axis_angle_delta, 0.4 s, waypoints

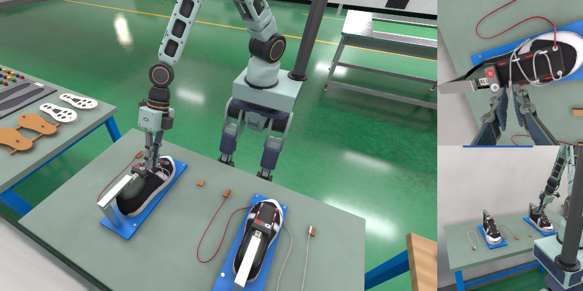R 566 -191 155, 45 -1 -89, -89 2 -45, 12. Base. Camera 892 206 698, -64 -30 -71, -44 90 2

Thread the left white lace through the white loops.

position: 1.0 1.7 -1.8; rotation: -0.99 -0.06 0.09 0.3
base: 0.0 0.0 0.0
